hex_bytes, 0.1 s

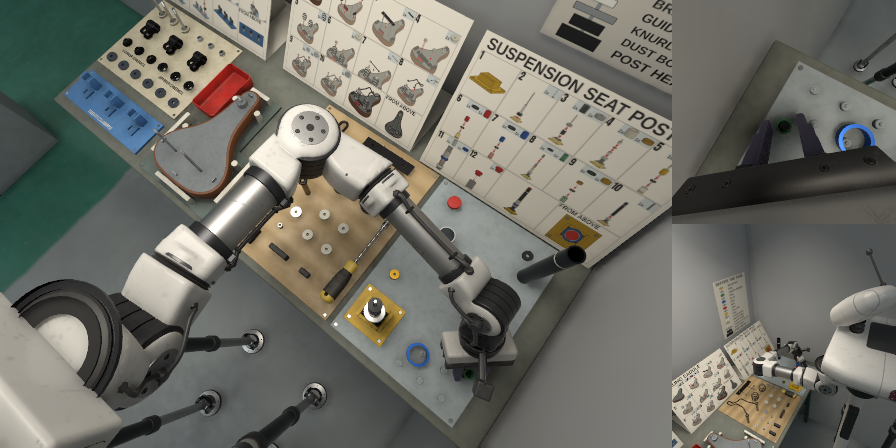R 179 758 -56, 3 88 -47, -100 1 -6, 34. Base. Camera 790, -9 95 31, 100 9 0

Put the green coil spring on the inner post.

800800800800800800F8F800800800
